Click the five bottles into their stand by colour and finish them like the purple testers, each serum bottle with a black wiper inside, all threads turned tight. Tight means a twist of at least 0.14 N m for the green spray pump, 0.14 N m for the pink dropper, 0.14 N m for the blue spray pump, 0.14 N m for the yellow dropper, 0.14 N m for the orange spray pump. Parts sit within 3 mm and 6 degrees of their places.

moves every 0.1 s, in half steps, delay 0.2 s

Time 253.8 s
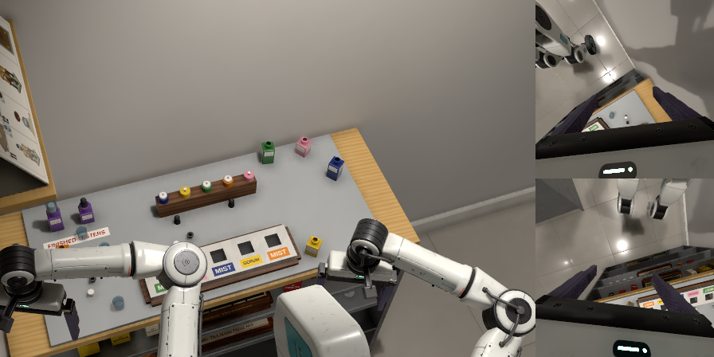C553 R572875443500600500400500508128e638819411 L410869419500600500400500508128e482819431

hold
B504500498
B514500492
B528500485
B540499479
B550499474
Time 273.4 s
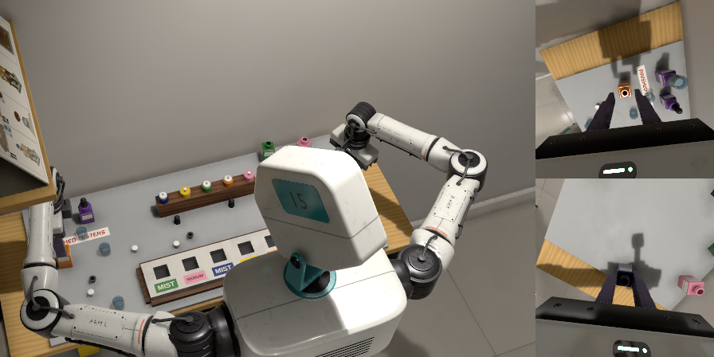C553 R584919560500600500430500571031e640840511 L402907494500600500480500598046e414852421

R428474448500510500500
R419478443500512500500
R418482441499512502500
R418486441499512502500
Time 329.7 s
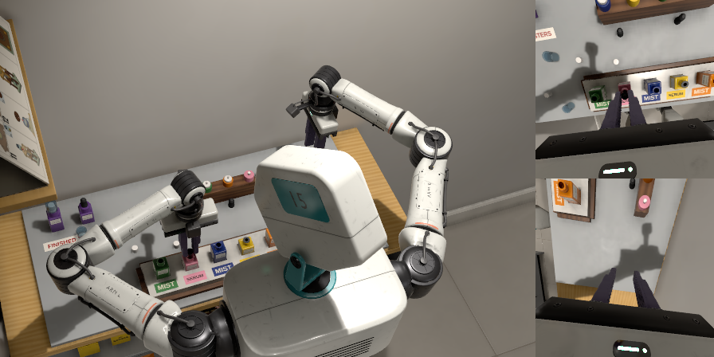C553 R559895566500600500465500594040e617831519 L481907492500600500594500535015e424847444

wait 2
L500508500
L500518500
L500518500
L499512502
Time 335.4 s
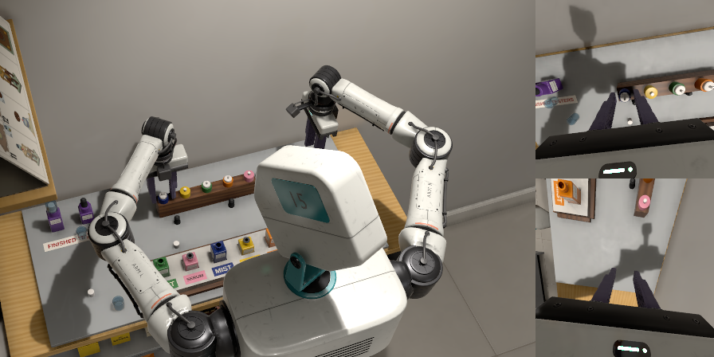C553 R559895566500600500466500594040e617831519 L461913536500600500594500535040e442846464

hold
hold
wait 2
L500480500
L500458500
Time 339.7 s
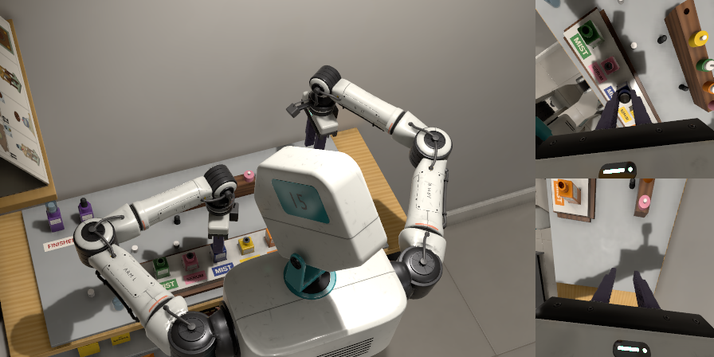C553 R559895566500600500466500594040e617831519 L498909499500600500503500600026e435844458

L500506500500596500500
L500506500500602500500
L500506500500604500500
L500506500500604500500
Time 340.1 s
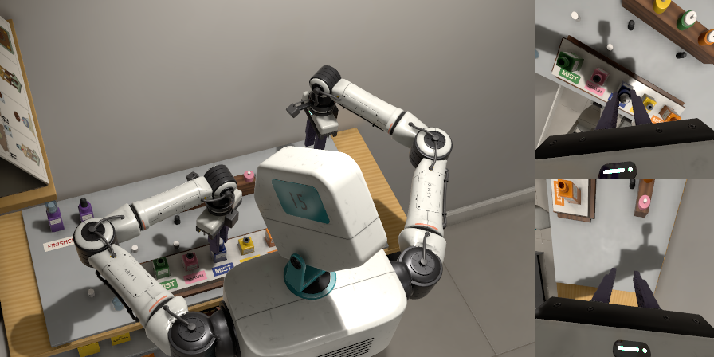C553 R559895566500600500466500594040e617831519 L498909499500600500560500580026e435844458

L500506500500604500500e500494500
L500506500500604500500
L500506500500604500500
L500506500500604500500
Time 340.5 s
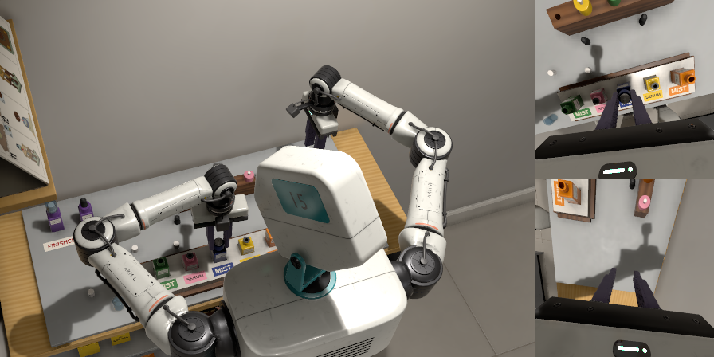C553 R559895566500600500465500594040e617831519 L498909499500600500599500514026e435843458

L500506500500604500500
L500506500500604500500
L500506500500604500500
L500506500500604500500
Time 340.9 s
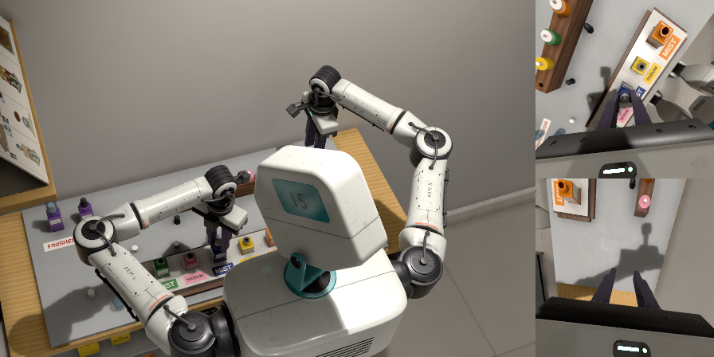C553 R559895566500600500466500594040e617831519 L499909499500600500580500440026e435842458

L500506500500604500500
L500506500500604500500
L500506500500604500500
L500506500500604500500e500496500
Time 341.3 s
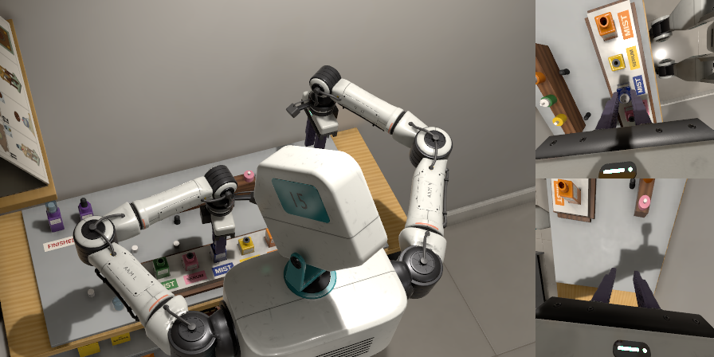C553 R559895566500600500466500594040e617831519 L499909499500600500514500401026e435842458

L498506499500604500500
L498506499500604500500
L500506500500604500500
L500506500500604500500
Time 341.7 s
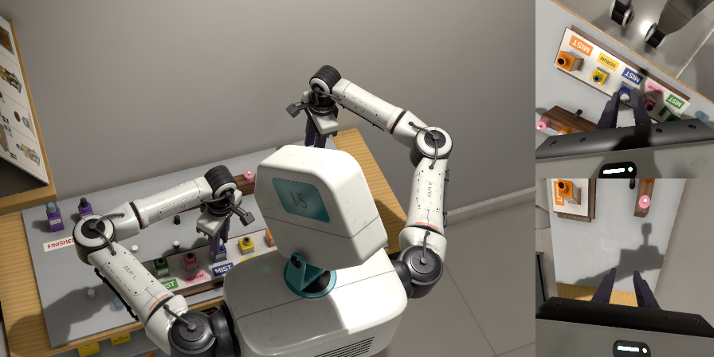C553 R559895566500600500466500594040e617831519 L499909499500600500440500420026e435841458

L500506500500604500500
L500506500500604500500
L500506500500604500500
L500506500500604500500
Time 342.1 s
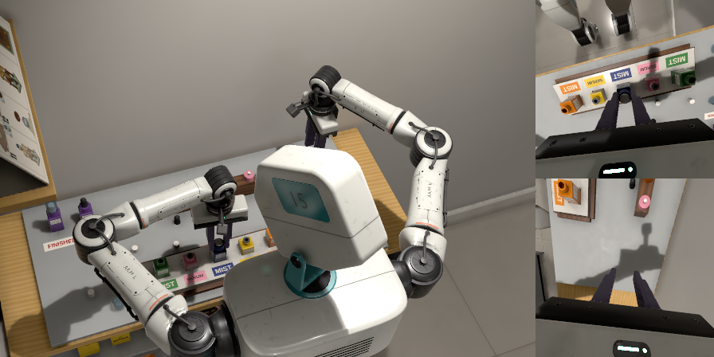C553 R559895566500600500466500594040e617831519 L498909499500600500401500485026e435841458

L500504500500602500510
L500502500500588500509
L500500500500568500500
L500500500500538500500e498490499
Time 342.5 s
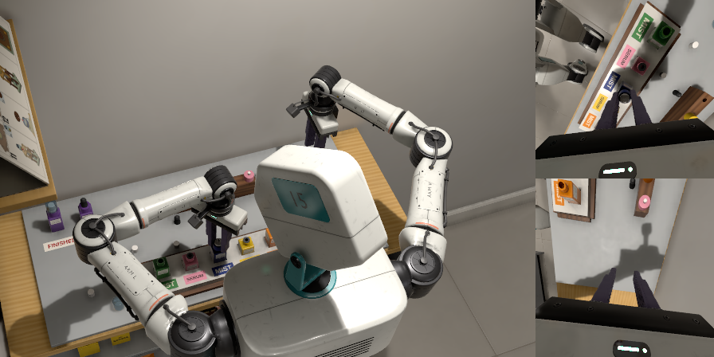C553 R559895566500600500466500594040e618831519 L498910499500600500418500557026e435841458

hold
L500500500500502500500
hold
hold
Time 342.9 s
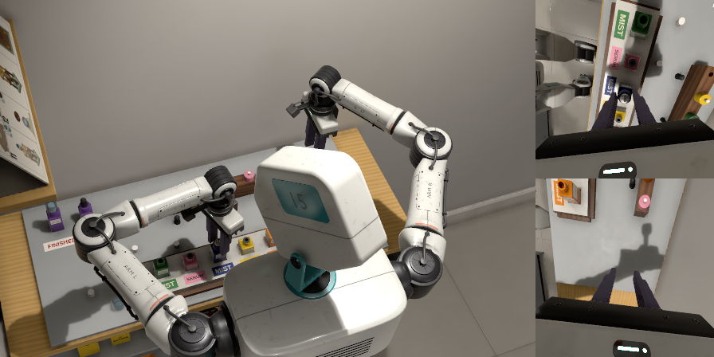C553 R559895566500600500466500594040e617831519 L498910499500600500434500575035e435840458

hold
L500500500500474500500
L500500500500446500500
L500500500500422500500
L500500500500408500500
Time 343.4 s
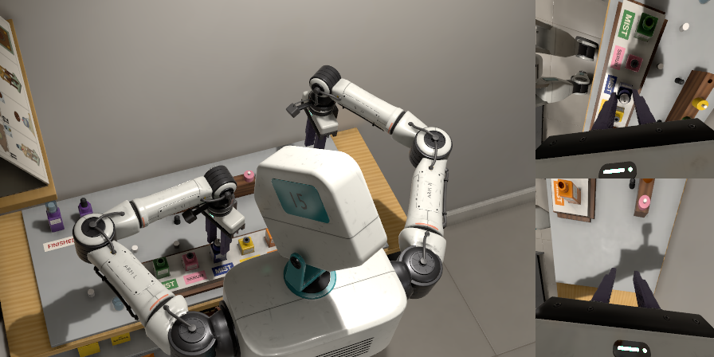C553 R559895566500600500466500594040e617831519 L498910499500600500425500566035e435840458

L500500500500402500500
L502500501500400500500
L502500501500398500500
L500500500500398500500
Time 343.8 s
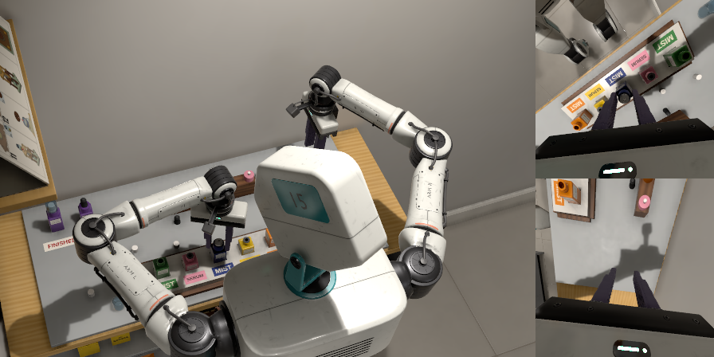C553 R559895566500600500466500594040e617831519 L498910499500600500400500502035e435840458

L500500500500400500500
L500500500500400500500
L500500500500398500500
L500500500500398500500e500498500
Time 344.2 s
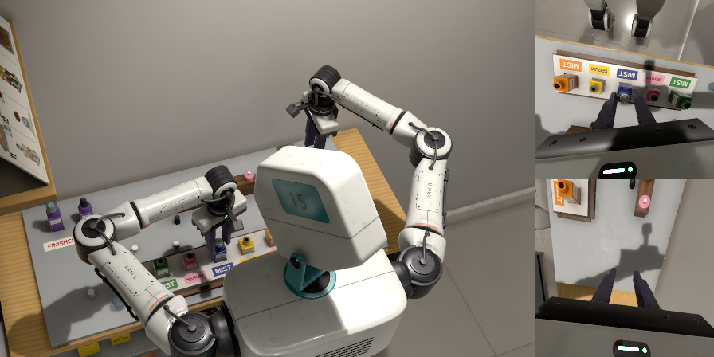C553 R559895566500600500466500594040e617831519 L498910499500600500427500431035e435841459

L500500500500400500500
L500500500500400500500
L500500500500400500500
L500500500500400500500
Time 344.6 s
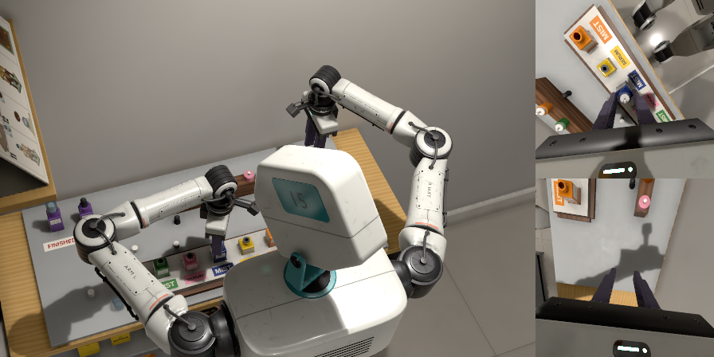C553 R559895566500600500466500594040e617831519 L499910499500600500496500400035e435841459

L500500500500398500500
L500500500502398501500e500498500
L500500500502400501500
L500500500500400500500
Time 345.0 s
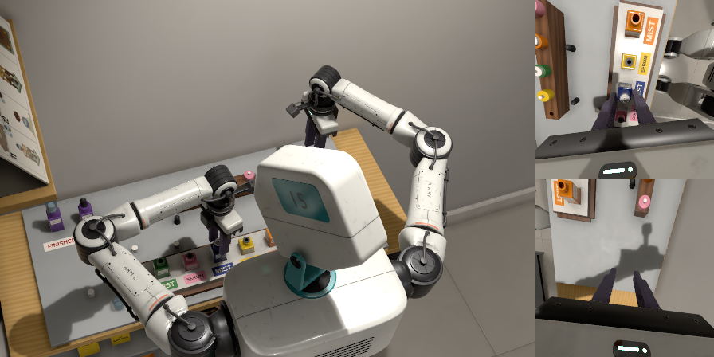C553 R559895566500600500466500594040e617831519 L499910499500600500567500426035e435842459

L500500500500400500500
L500500500500400500500
L500500500500398500500
L500500500500398500500e500500500
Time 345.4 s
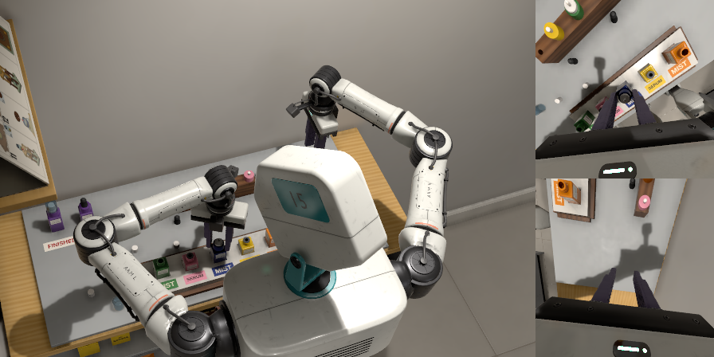C553 R559895566500600500466500594040e617831519 L498910499500600500600500493035e435843458

L500500500500400500500
L500500500500400500500
L500502500500400500500
L500500500500400500500
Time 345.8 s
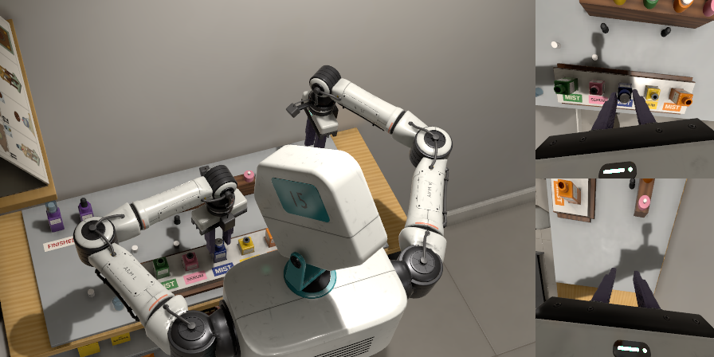C553 R559895566500600500466500594040e617831519 L498910499500600500577500564035e435843458

L500500500500398500500e498494499
L500500500500402500481
L500500500500416500500
L500500500500436500500
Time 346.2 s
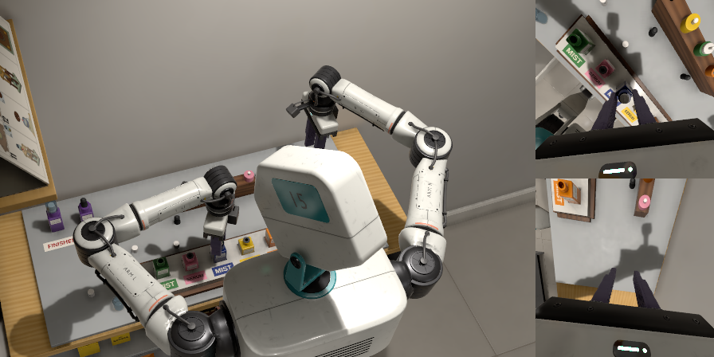C553 R559895566500600500466500594040e617831519 L498910499500600500510500599035e435843458

L500500500500464500500
L500500500
hold
hold
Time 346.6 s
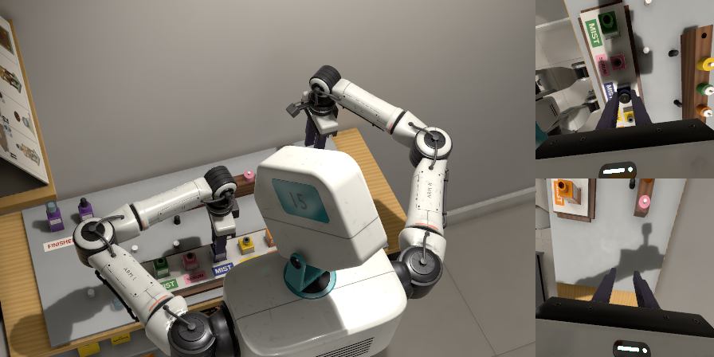C553 R559895566500600500466500594040e617831519 L498910499500600500471500596026e435844458

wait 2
L500502500500526500500
L500502500500554500500
L500504500500576500500
L500506500500592500500
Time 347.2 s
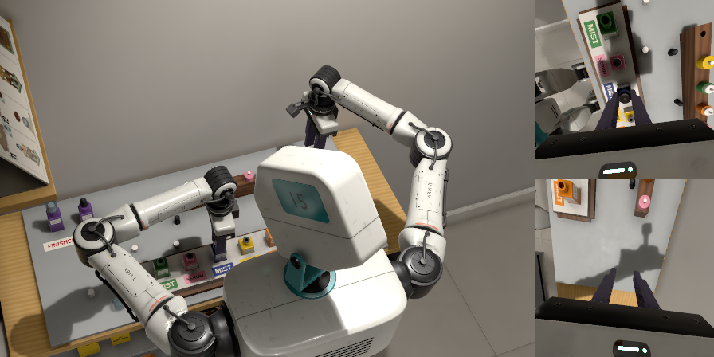C553 R559895566500600500466500594040e617831519 L498910499500600500479500598026e435844458

L500506500500600500500
L500506500500602500500
L500506500500602500500
L500506500500602500500
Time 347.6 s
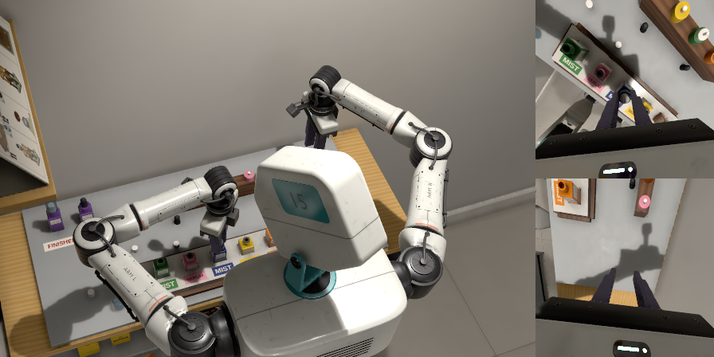C553 R559895566500600500466500594040e617831519 L498910499500600500543500590026e435844458

L500506500500600500500
L500506500500600500500
L500506500500602500500
L500506500500602500500e498490499
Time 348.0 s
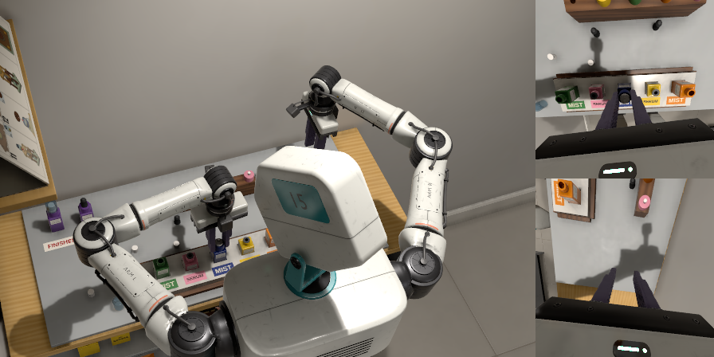C553 R559895566500600500466500594040e617831519 L498910499500600500594500535026e435843458

L500506500500602500500
L500506500500602500500
L500506500500600500500
L500506500500600500500
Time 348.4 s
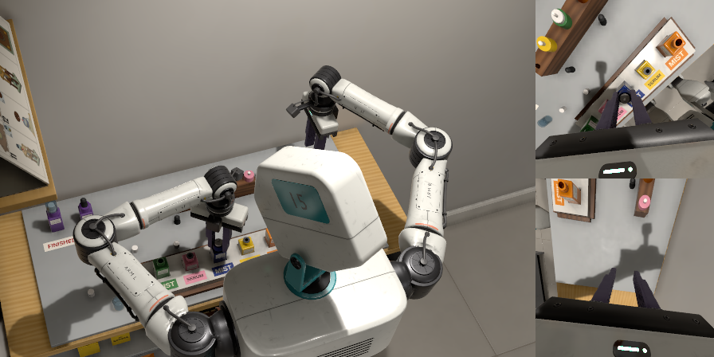C553 R559895566500600500466500594040e617831519 L499910499500600500591500459026e435842458

L500506500500602500500
L500506500500602500500
L500506500500602500500
L500506500500602500500
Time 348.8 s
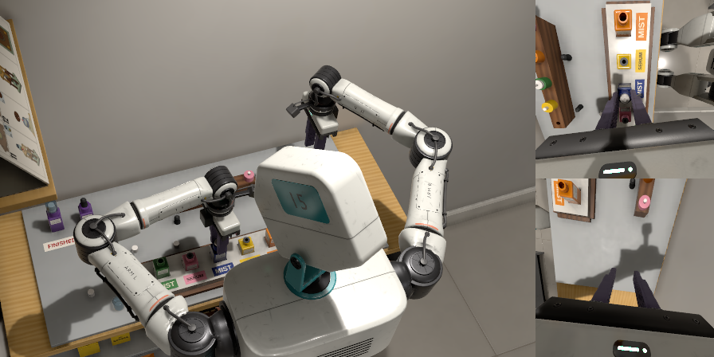C553 R559895566500600500466500594040e617831519 L499910499500600500537500407026e435842459

L500506500500600500500
L500506500500600500500
L500506500500602500500
L500506500500602500500e500494500
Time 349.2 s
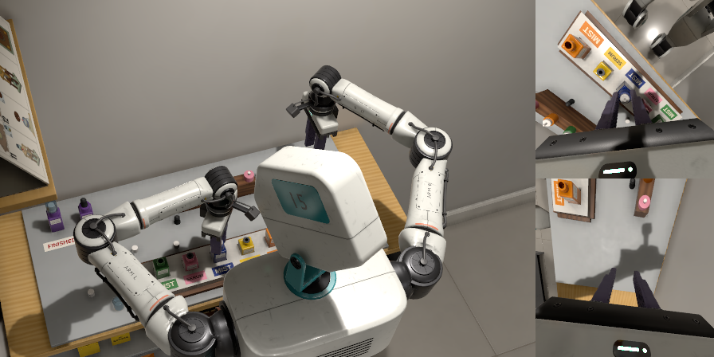C553 R559895566500600500466500594040e617831519 L499910499500600500462500407026e435842459

L500506500500602500500
L500506500500602500500
L500506500500600500500
L500506500500600500500
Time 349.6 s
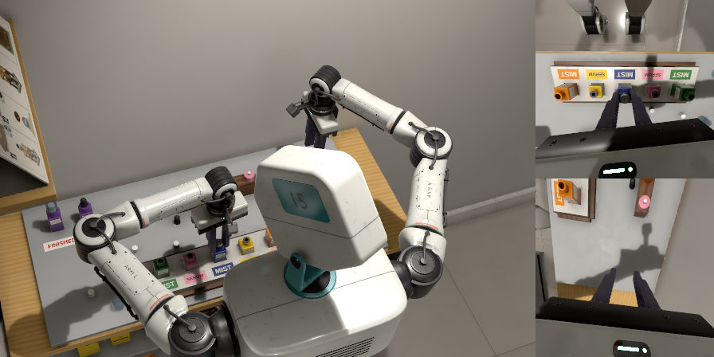C553 R559895566500600500465500594040e617831519 L498910499500600500408500461026e435840459

L500504500500602500500
L500502500500600500510
L500502500500584500500
L500500500500564500500
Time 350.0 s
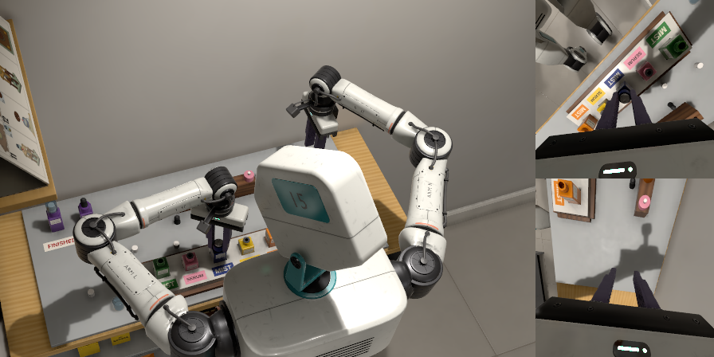C553 R559895566500600500466500594040e617831519 L498910499500600500407500536026e435840458

L500500500500536500500
hold
hold
hold
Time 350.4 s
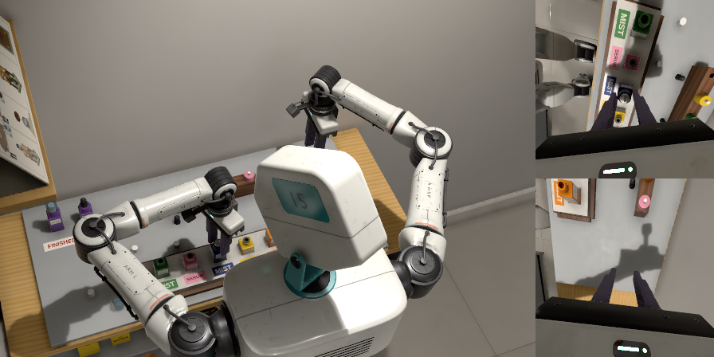C553 R559895566500600500466500594040e617831519 L499910499500600500434500575036e435840458

hold
L500500500500476500500
L500500500500450500500
L500500500500430500500
L500500500500416500500e498492499
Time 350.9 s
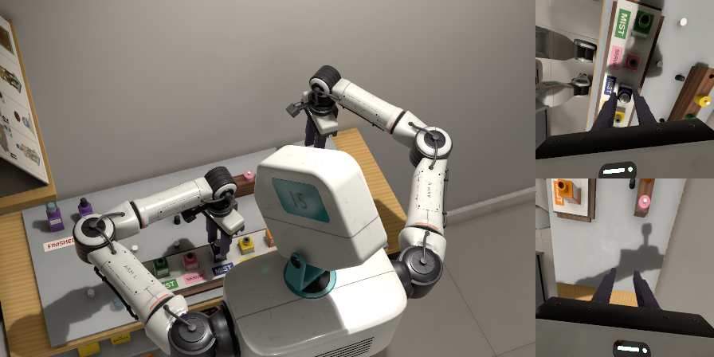C553 R559895566500600500466500594040e617831519 L498910499500600500429500570036e435840458

L500500500500410500500
L500500500500408500500
L500500500500408500500
L500500500500408500500
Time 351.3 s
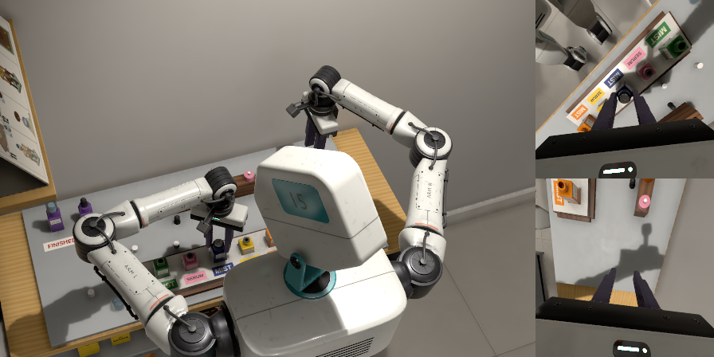C553 R559895566500600500466500594040e617831519 L498910499500600500402500518036e435840458

L500500500500408500500
L500500500500410500480
L500500500500424500500
L500500500501442498500
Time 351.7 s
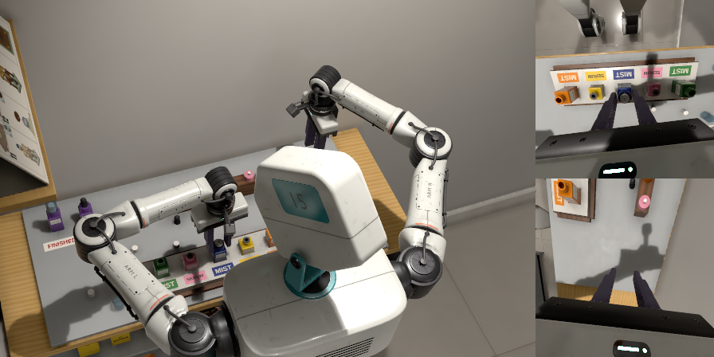C553 R559895566500600500466500594040e617831519 L498910499500600500414500450036e435840459

L500500500501468498500
L500500500500490500500
hold
hold
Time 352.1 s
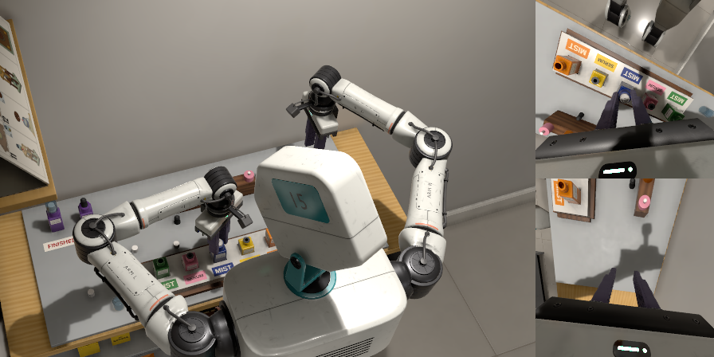C553 R559895566500600500466500594040e617831519 L498910499500600500443500418026e435841458

hold
hold
L500502500500522500500
L500504500500548500500
L500504500500568500500
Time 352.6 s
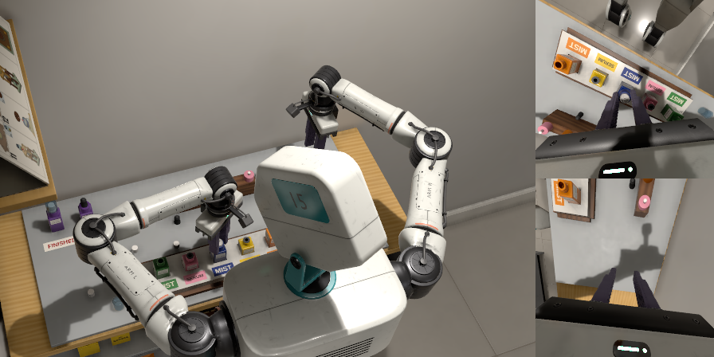C553 R559895566500600500466500594040e617831519 L498910499500600500444500417026e435841458

L500506500500582500500
L500506500500590500500
L500506500500592500500
L500506500500590500500
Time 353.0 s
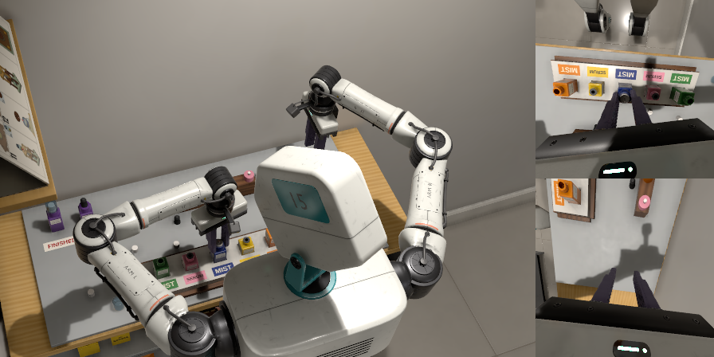C553 R559895566500600500466500594040e617831519 L498910499500600500412500453026e435841458

L500506500500590500500e500496500
L500506500500590500500
L500506500500588500500
L498506499500576500500
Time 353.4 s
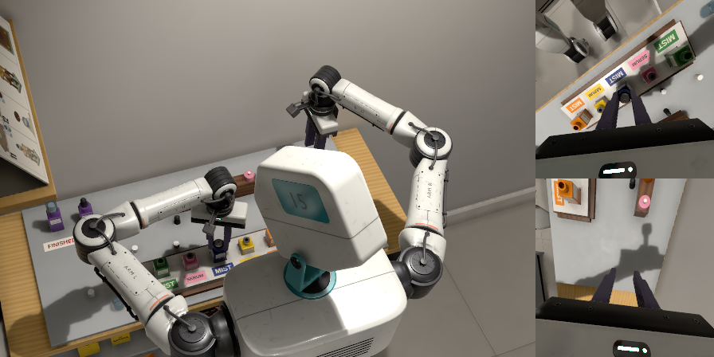C553 R559895566500600500466500594040e617831519 L499910499500600500402500519026e435840458

L498506499500560500500
L498506499500536500500
hold
hold
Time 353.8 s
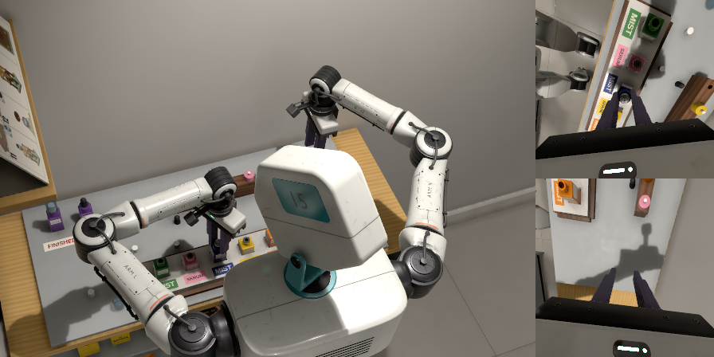C553 R559895566500600500466500594040e617831519 L499911499500600500427500568026e435840458

L500504500499502502510
L500502500499500502500
hold
hold
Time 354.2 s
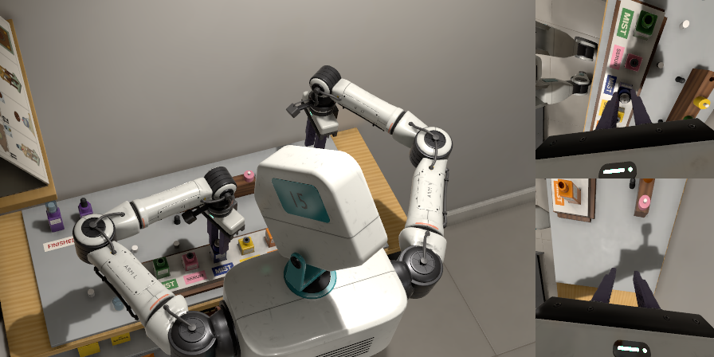C553 R559895566500600500466500594040e617831519 L499911499500600500430500571026e435840458

hold
hold
hold
hold
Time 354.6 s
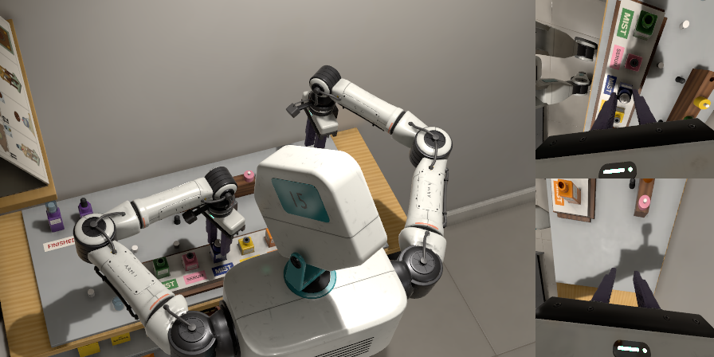C553 R559895566500600500466500594040e617831519 L499911499500600500430500571036e435840459

L500480500
L499460502500498500500
L496450507500490500500
L490450518500480500504
L477464539500458500500
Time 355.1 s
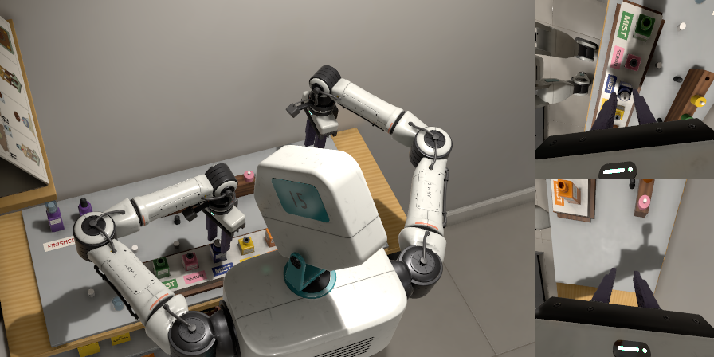C553 R559895566500600500466500594040e617831519 L499907499500600500430500571036e435838459

L470478556500438500500
L463488564500428500500
L462494568500426500500e513488511
L464502568500424500500
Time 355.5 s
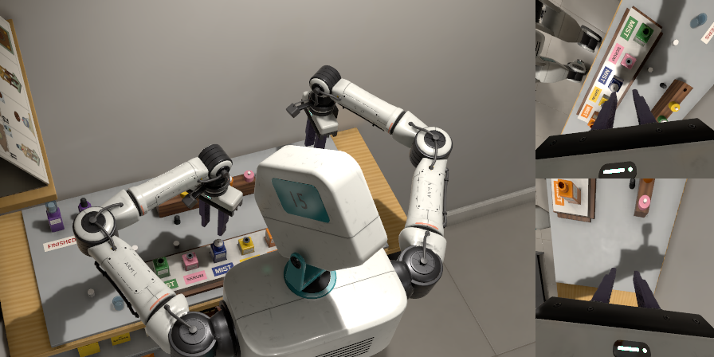C553 R559895566500600500466500594040e617831519 L494898507500600500411500546036e436834459

L464504568502424501500
L463508566502426501500
L463512566502426501500
L463518566502426501500
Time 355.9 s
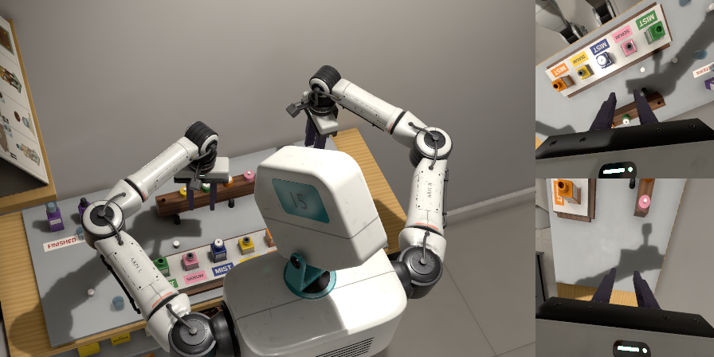C553 R559895566500600500466500594040e617831519 L486898522500600499401500490040e440833463

L466520563502430501500
L474522550502444501500
L480522536502460501500
L489518522502476501500
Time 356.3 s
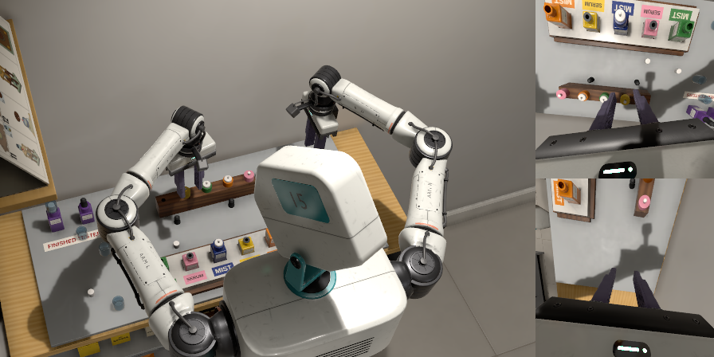C553 R559895566500600500466500594040e617831519 L478901536500600499421500438040e447835468

L495512511
L499506504500498500500
hold
L500502500
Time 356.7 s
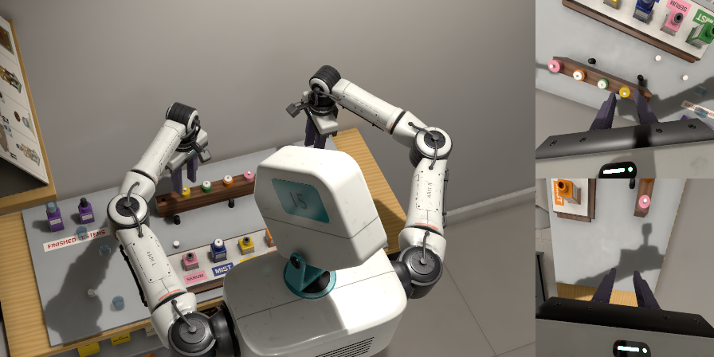C553 R559895566500600500466500594040e617831519 L475905542500600500436500423040e451837470

hold
hold
hold
L500516500
